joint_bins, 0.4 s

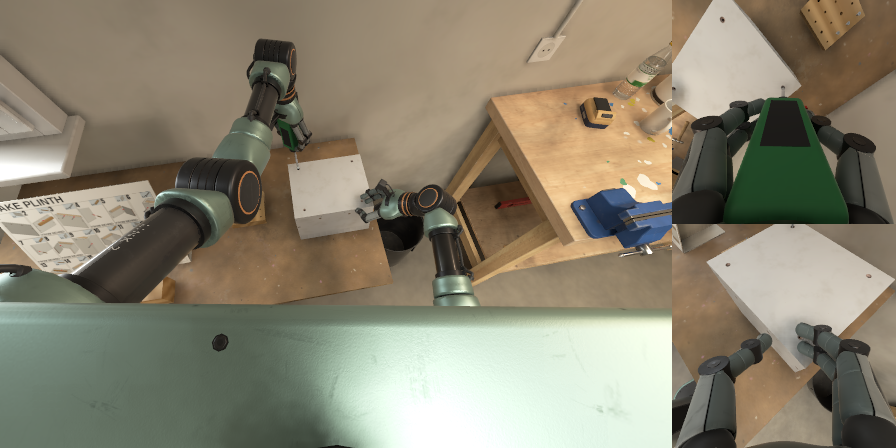R joints 2 -2 85 41 -67 19, 505 -77 185, 37 63 -68, 87 -49 2, 27, tips 0 -22 146, 12 21 146, -12 23 147. L joints 52 -11 42 -8 -94 -115, 646 127 298, 2 1 -100, 55 83 2, 35, tips 0 26 145, 12 -26 146, -12 -26 146. Torso joints 918. Base. Camera 103 0 898, 43 0 -90, 1 -100 0

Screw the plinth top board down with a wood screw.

128 128 128 128 128 128 61 128 128 128 128 128 128 128 126 127 129 128 126 128 129 128 40 128 128 128 128 128 128 128 128 128 128 128 128 128
